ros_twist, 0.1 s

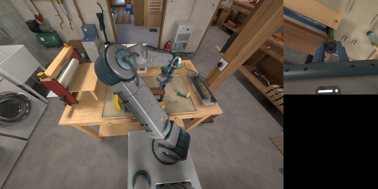R 445 -42 214, 1 0 -100, 49 -87 0, 27. Base. Camera -3 145 741, 59 -4 -81, -7 -100 0

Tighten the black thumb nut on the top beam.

twist: {linear: {x: 0.004, y: -0.005, z: -0.001}, angular: {x: 0.03, y: 0.00, z: -2.09}}
gripper: {position: 0.000}
cmd_vel: {linear: {x: 0.000, y: 0.000}, angular: {z: 0.00}}
